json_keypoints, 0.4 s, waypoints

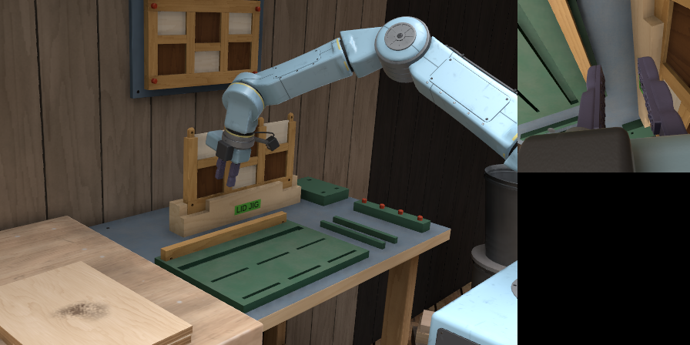R 730 129 127, 23 0 -97, 97 1 23, 28. Base. Camera -202 987 511, 67 -68 -28, -70 -71 5
{"arm": {"points": [703.4, 128.6, 243.7, 707.2, 128.5, 121.4, 753.6, 128.8, 132.1]}, "base": [0.0, 0.0, 0.000]}

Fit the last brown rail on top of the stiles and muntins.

{"arm": {"points": [673.7, 144.9, 177.8, 666.1, 144.0, 55.6, 714.4, 144.3, 62.3]}, "base": [0.0, -0.1, 0.000]}
